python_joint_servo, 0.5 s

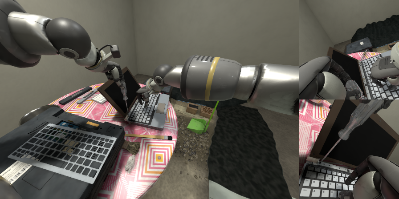R joints 149 1 -102 80 91 -43 12, 732 209 74, 0 0 -100, 36 93 0, 6, tips 13 26 105, 13 53 105, 5 36 63, -8 34 56, -18 33 50. L joints 36 112 26 134 73 -61 93, 680 270 195, 13 -23 -96, -91 -41 -2, 6, tips 16 -27 104, 13 -53 105, 6 -38 53, -9 -36 47, -18 -35 42. Torso joints 8. Camera 411 35 389, 72 32 -61, 40 -91 0
right.servo_j([2.600, 0.025, -1.783, 1.397, 1.587, -0.750, 0.215])
right.gripper.move(0.006)
right.move_thumb(0.013, 0.026, 0.105)
right.move_index(0.013, 0.053, 0.105)
right.move_middle(0.005, 0.036, 0.063)
right.move_ring(-0.008, 0.034, 0.056)
right.move_little(-0.018, 0.033, 0.050)
left.servo_j([0.627, 1.962, 0.450, 2.331, 1.266, -1.063, 1.619])
left.gripper.move(0.006)
left.move_thumb(0.016, -0.027, 0.104)
left.move_index(0.013, -0.053, 0.105)
left.move_middle(0.006, -0.038, 0.053)
left.move_ring(-0.009, -0.036, 0.047)
left.move_little(-0.018, -0.035, 0.042)
torso.move(0.008)

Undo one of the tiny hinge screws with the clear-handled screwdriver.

right.servo_j([2.600, 0.024, -1.783, 1.396, 1.588, -0.751, 0.213])
right.move_thumb(0.013, 0.026, 0.104)
right.move_middle(0.006, 0.036, 0.063)
right.move_ring(-0.008, 0.034, 0.055)
left.servo_j([0.659, 1.832, 0.423, 2.232, 1.495, -0.906, 0.998])
left.gripper.move(0.000)
left.move_thumb(0.012, -0.042, 0.099)
left.move_index(0.016, -0.038, 0.099)
